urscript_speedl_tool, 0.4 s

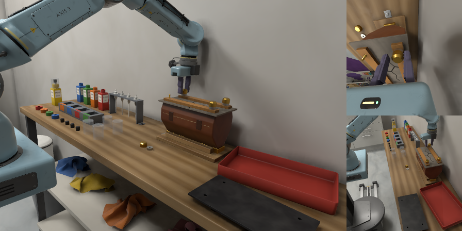R 58 163 916, -1 100 0, 62 0 79, 33. Base. Camera 350, 1 28 96, 100 -5 0

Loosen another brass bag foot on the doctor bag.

speedl(in_tool([-0.005, -0.001, 0.000, -0.01, 0.00, 0.25]), a=5)
rq_move(139)
set_base([0.000, 0.000, 0.000])
